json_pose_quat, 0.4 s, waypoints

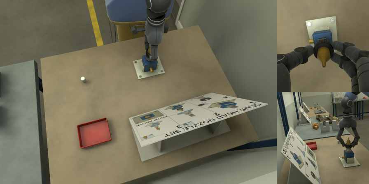R 501 2 140, 0 1 -100, -100 4 0, 37, tips 0 -31 177, 15 28 178, -15 29 178. Camera 941 -115 763, -38 6 -92, 10 99 2
{"arm": {"position": [0.501, 0.002, 0.140], "rotation": [0.001, -0.695, 0.719, 0.003], "gripper": 0.037, "thumb": [0.000, -0.031, 0.177], "index": [0.015, 0.028, 0.178], "middle": [-0.015, 0.029, 0.178]}}

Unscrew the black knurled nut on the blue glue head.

{"arm": {"position": [0.501, 0.004, 0.140], "rotation": [0.005, -0.915, 0.404, 0.001], "gripper": 0.022, "thumb": [0.000, -0.024, 0.175], "index": [0.015, 0.024, 0.177], "middle": [-0.015, 0.025, 0.177]}}
